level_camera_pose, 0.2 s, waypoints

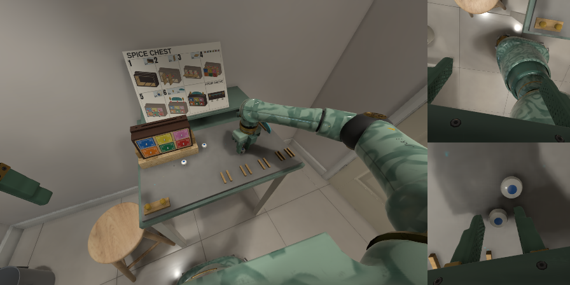R 133 500 411, 0 100 0, 86 0 50, 38. L -327 220 69, 0 100 0, 96 0 27, 110. Base. Head -16 48. Camera 1346, 0 74 67, 100 0 0
R533625353500600500586500550038 L418555267500600500596500527110 B500500500 E500500

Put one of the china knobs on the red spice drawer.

R533626353500600501586499550038 E501500
